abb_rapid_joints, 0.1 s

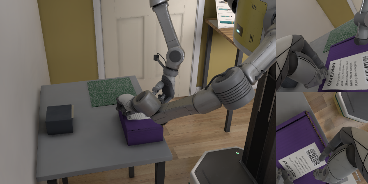R joints 105 19 -133 117 33 -36 -50, 554 56 115, 77 39 -51, -47 -19 -86, 10, tips 15 32 134, 17 70 136, 7 47 80, -11 44 71. L joints 64 47 -98 85 12 9 61, 671 57 80, 14 -32 -94, -38 86 -35, 0, tips 19 -51 130, 17 -60 136, 7 -48 68, -11 -46 60. Torso joints 757. Base. Camera 870 1215 898, -18 -84 -52, -98 22 0
T_ROB_R: MoveAbsJ [105.5,19.0,-133.2,116.7,32.7,-36.5,-50.3], vmax, fine, tool0;
T_ROB_R: g_MoveTo 10.4;
T_ROB_R: Set_thumb [15.5,31.9,134.2];
T_ROB_R: Set_index [16.6,69.9,135.9];
T_ROB_R: Set_middle [6.9,47.2,80.1];
T_ROB_R: Set_ring [-10.7,43.6,71.2];
T_ROB_L: MoveAbsJ [63.9,46.5,-98.1,84.7,12.0,9.0,60.6], vmax, fine, tool0;
T_ROB_L: g_MoveTo 0.0;
T_ROB_L: Set_thumb [19.0,-50.8,129.6];
T_ROB_L: Set_index [17.3,-60.0,136.3];
T_ROB_L: Set_middle [7.1,-48.5,68.0];
T_ROB_L: Set_ring [-10.8,-46.4,60.4];
Set_torso [757.4];
Set_base [0.0,0.0,0.0];

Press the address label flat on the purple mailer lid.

T_ROB_R: MoveAbsJ [106.0,20.9,-133.5,119.1,31.5,-37.1,-50.0], vmax, fine, tool0;
T_ROB_R: g_MoveTo 10.6;
T_ROB_R: Set_thumb [16.0,32.3,134.4];
T_ROB_R: Set_index [16.5,69.6,135.9];
T_ROB_R: Set_middle [6.9,47.3,80.3];
T_ROB_R: Set_ring [-10.7,43.6,71.3];
T_ROB_L: MoveAbsJ [64.5,47.0,-98.3,85.6,12.0,8.3,61.0], vmax, fine, tool0;
T_ROB_L: g_MoveTo 0.1;
T_ROB_L: Set_thumb [19.0,-51.1,128.9];
T_ROB_L: Set_index [19.3,-50.0,132.3];
T_ROB_L: Set_middle [7.1,-48.5,68.3];
T_ROB_L: Set_ring [-10.7,-46.4,60.4];
